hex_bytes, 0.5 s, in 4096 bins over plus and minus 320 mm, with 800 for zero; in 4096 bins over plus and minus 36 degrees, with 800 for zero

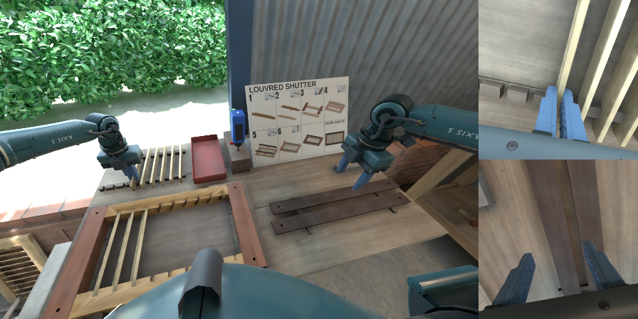R 324 387 340, 0 100 -1, 23 0 -97, 60. L -375 466 412, -1 100 0, 97 1 23, 6. Base. Head -9 43. Camera 493, 0 68 73, 100 0 0

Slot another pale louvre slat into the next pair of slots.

8008008008008008007567D18126FD81B8037FCFFF800800800800800
